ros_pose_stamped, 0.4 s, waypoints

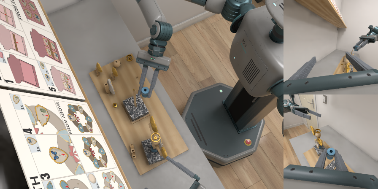R 563 -40 287, 49 59 -65, 77 -64 0, 30. L 632 285 288, 53 -85 -7, -82 -53 23, 128. Base. Camera 728 412 1404, -12 -37 -92, -94 35 -1
right_pose: {position: {x: 0.5627, y: -0.0399, z: 0.2869}, orientation: {x: -0.822, y: -0.384, z: -0.379, w: 0.180}}
right_gripper: {position: 0.0300}
left_pose: {position: {x: 0.6322, y: 0.2851, z: 0.2878}, orientation: {x: 0.676, y: -0.278, z: 0.553, w: 0.400}}
left_gripper: {position: 0.1280}
base: {forward: 0.0000, left: 0.0000, turn_left: 0.000}

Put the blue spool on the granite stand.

right_pose: {position: {x: 0.5978, y: -0.0849, z: 0.2833}, orientation: {x: -0.833, y: -0.361, z: -0.384, w: 0.169}}
right_gripper: {position: 0.0202}
left_pose: {position: {x: 0.6326, y: 0.2848, z: 0.2880}, orientation: {x: 0.676, y: -0.278, z: 0.553, w: 0.399}}
base: {forward: 0.0001, left: 0.0001, turn_left: 0.000}
